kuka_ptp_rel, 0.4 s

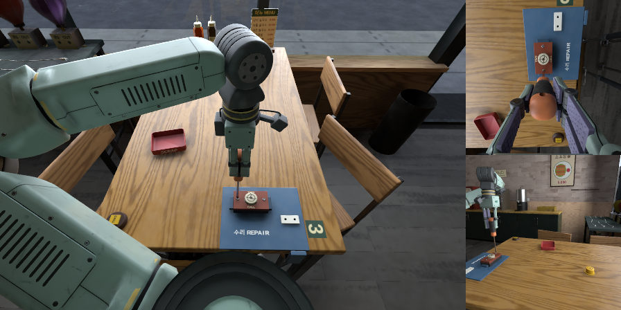R joints -70 109 68 133 61 91 26, 540 -15 205, 0 -1 -100, -100 5 -1, 31. Torso joints 603. Base. Head 0 50. Camera 233 0 598, 64 0 -77, 0 -100 0

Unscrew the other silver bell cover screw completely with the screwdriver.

PTP_REL {A1 -0.17, A2 -0.15, A3 0.19, A4 -0.19, A5 0.19, A6 0.02, A7 -49.91}
GRIP(21.7)
SET_torso({t1 1.0})
